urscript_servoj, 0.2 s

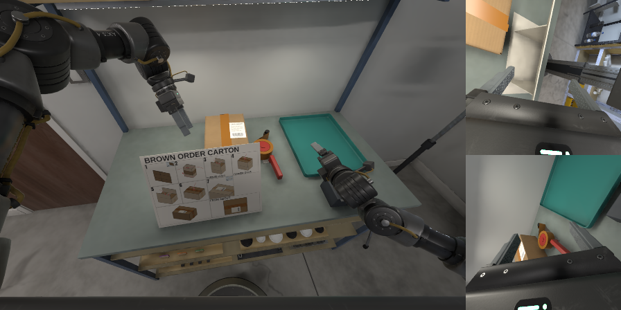R joints 19 55 -51 126 27 -58 -81, 556 -328 1072, 92 -1 -40, -33 -60 -73, 99. L joints 109 12 -129 59 -65 69 64, 582 149 1188, -41 -42 -81, -85 -14 50, 110. Torso joints 886. Base. Head 0 49. Camera 128 0 1579, 65 0 -76, 0 -100 0
servoj([0.3287, 0.9547, -0.8967, 2.2001, 0.4638, -1.0049, -1.4172]) # right
rq_move(26) # right
servoj([1.9017, 0.2156, -2.2518, 1.0303, -1.1384, 1.2053, 1.1239]) # left
rq_move(0) # left
set_torso([0.886])
set_base([0.000, 0.000, 0.0000])
set_head([-0.0014, 0.8610])

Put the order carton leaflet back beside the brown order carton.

halt
